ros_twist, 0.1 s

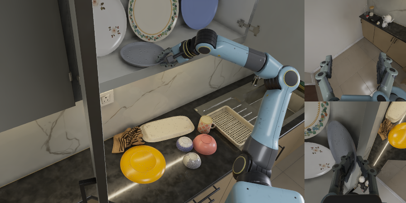R 405 -559 673, 64 -35 -68, -59 33 -73, 8. L 249 496 692, 80 24 -55, 13 -96 -23, 104. Camera 332 326 1228, 8 -75 -66, -98 -17 7

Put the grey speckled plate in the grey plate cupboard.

right_twist: {linear: {x: -0.003, y: -0.002, z: -0.012}, angular: {x: 0.00, y: 0.00, z: 0.00}}
right_gripper: {position: 0.000}
left_twist: {linear: {x: 0.000, y: 0.000, z: 0.000}, angular: {x: 0.00, y: 0.00, z: 0.00}}
left_gripper: {position: 0.104}
